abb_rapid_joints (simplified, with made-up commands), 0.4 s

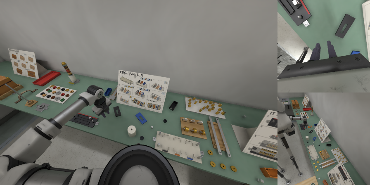R joints -93 88 95 120 95 87 96, 596 231 116, 1 1 -100, 84 -54 1, 24. Torso joints 676. Base. Head 0 46. Camera 250 0 689, 70 0 -72, 0 -100 0
MoveAbsJ [-93.0,87.8,94.6,119.7,94.9,86.6,96.0], v10, fine, tool0;
g_MoveTo 23.9;
Set_torso [676.3];
Set_base [0.0,0.0,0.0];
Set_head [0.1,45.8];

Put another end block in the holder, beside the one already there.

MoveAbsJ [-83.9,87.3,94.9,132.2,95.4,87.4,90.7], v400, fine, tool0;
Set_torso [675.1];
Set_base [0.2,0.1,0.0];
